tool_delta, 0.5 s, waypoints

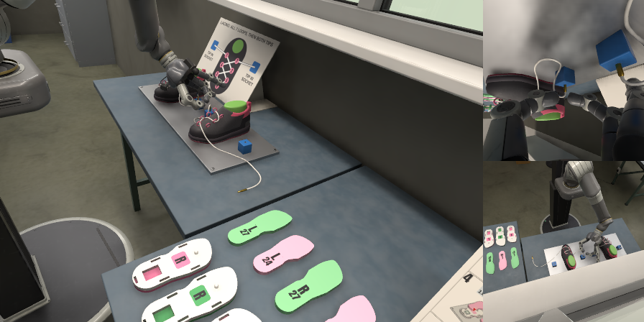R -86 461 975, 70 68 -21, 34 -5 94, 13, tips 0 -20 158, 30 114 165, 0 17 160, -30 117 163. Base. Camera 532, 5 58 81, 100 -9 0

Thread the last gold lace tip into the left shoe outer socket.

R408402472457531538500t500501500i500510492m500500499r500507495 B500500500
